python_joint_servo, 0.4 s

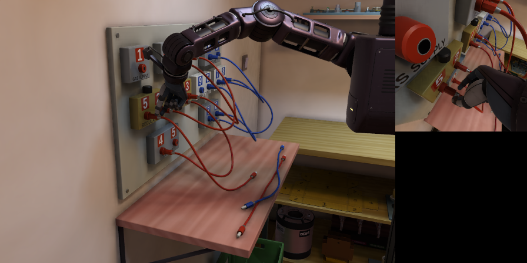R joints 114 -9 -132 55 109 -81 163, 617 18 293, 43 18 -88, -14 -95 -26, 8, tips 13 25 105, 13 55 106, 5 37 62, -8 34 56, -18 32 50. Torso joints 822. Base. Camera 298 962 547, 21 -93 -30, -98 -22 0
arm.servo_j([1.981, -0.163, -2.311, 0.961, 1.895, -1.421, 2.844])
arm.gripper.move(0.008)
arm.move_thumb(0.013, 0.025, 0.105)
arm.move_index(0.013, 0.055, 0.106)
arm.move_middle(0.005, 0.037, 0.062)
arm.move_ring(-0.008, 0.034, 0.056)
arm.move_little(-0.018, 0.032, 0.050)
torso.move(0.822)
base.move(0.000, 0.000, 0.000)

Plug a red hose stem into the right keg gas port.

arm.servo_j([1.989, -0.184, -2.344, 0.945, 1.934, -1.407, 2.833])
arm.move_thumb(0.013, 0.024, 0.104)
arm.move_index(0.013, 0.054, 0.105)
arm.move_little(-0.017, 0.033, 0.050)
